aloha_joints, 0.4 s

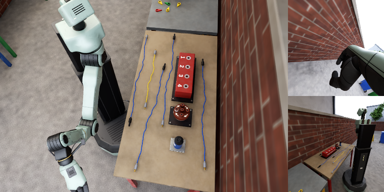R joints 42 47 107 27 -104 -25, 634 -355 1249, 28 -16 -95, 96 1 28, 14, tips 22 33 128, 23 80 130, 8 52 90, -13 48 80. Torso joints 677. Base. Camera 914 -128 2345, -43 21 -88, 53 85 -6
[0.733, 0.820, 1.873, 0.475, -1.814, -0.437, 0.13, 0.022, 0.033, 0.128, 0.023, 0.080, 0.130, 0.008, 0.052, 0.090, -0.013, 0.048, 0.080, 0.677, 0.000, 0.000, 0.000]

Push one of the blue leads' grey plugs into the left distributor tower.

[0.736, 0.820, 1.882, 0.479, -1.821, -0.434, 0.13, 0.022, 0.032, 0.128, 0.023, 0.080, 0.130, 0.008, 0.052, 0.090, -0.013, 0.048, 0.080, 0.677, 0.023, 0.000, -0.005]
